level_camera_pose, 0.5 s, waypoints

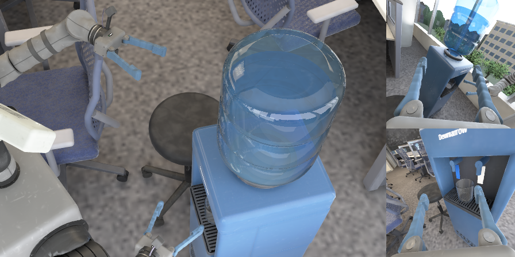R -14 1415 626, 51 21 83, 85 2 -53, 124. L -103 1137 982, 86 7 -50, -47 -25 -85, 124. Camera 2227, 1 83 55, 100 -2 0
R496854406551521583585502447124 L474784495586507450453475415124

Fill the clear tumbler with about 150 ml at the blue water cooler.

R502866412579529555557499418124
